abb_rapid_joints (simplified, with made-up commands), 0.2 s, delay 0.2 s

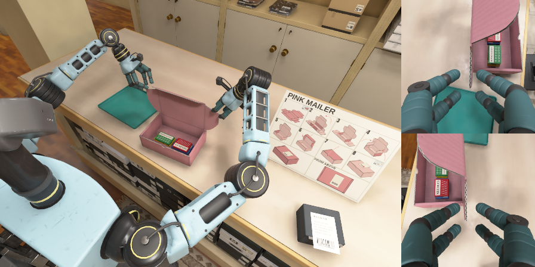R joints 91 34 -63 59 -79 94 -150, 610 -174 1125, 10 51 -85, 99 -5 9, 22, tips 19 -19 131, 19 19 131, -19 19 131, -19 -19 131. L joints 92 35 -66 60 -77 93 -150, 608 175 1125, 11 -51 -85, -99 -5 -9, 22, tips 18 19 131, 19 -19 131, -19 -19 130, -19 19 131. Torso joints 693. Base. Camera 9 -379 1701, 60 28 -75, 45 -89 2
T_ROB_R: MoveAbsJ [90.6,33.6,-62.8,58.6,-79.0,94.3,-150.4], v10, fine, tool0;
T_ROB_R: g_MoveTo 21.6;
T_ROB_R: Set_thumb [18.5,-19.0,131.1];
T_ROB_R: Set_index [18.6,18.8,130.8];
T_ROB_R: Set_middle [-18.6,19.3,130.6];
T_ROB_R: Set_ring [-18.6,-19.0,131.0];
T_ROB_L: MoveAbsJ [91.7,35.0,-65.7,60.0,-76.8,92.9,-149.8], v10, fine, tool0;
T_ROB_L: g_MoveTo 22.3;
T_ROB_L: Set_thumb [18.4,19.2,130.8];
T_ROB_L: Set_index [18.6,-19.3,131.1];
T_ROB_L: Set_middle [-18.6,-18.6,130.4];
T_ROB_L: Set_ring [-18.6,19.2,130.6];
Set_torso [693.1];
Set_base [0.0,0.0,0.0];

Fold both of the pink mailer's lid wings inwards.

T_ROB_R: MoveAbsJ [86.1,34.0,-63.6,63.7,-80.1,89.0,-148.3], v150, fine, tool0;
T_ROB_R: g_MoveTo 21.8;
T_ROB_R: Set_thumb [18.5,-19.8,130.9];
T_ROB_R: Set_index [18.6,18.8,130.7];
T_ROB_R: Set_middle [-18.6,19.6,130.6];
T_ROB_R: Set_ring [-18.6,-19.6,131.0];
T_ROB_L: MoveAbsJ [87.2,35.6,-66.5,65.2,-78.1,87.3,-147.5], v150, fine, tool0;
T_ROB_L: g_MoveTo 22.4;
T_ROB_L: Set_thumb [18.4,20.0,130.8];
T_ROB_L: Set_index [18.6,-19.2,131.1];
T_ROB_L: Set_middle [-18.6,-18.7,130.3];
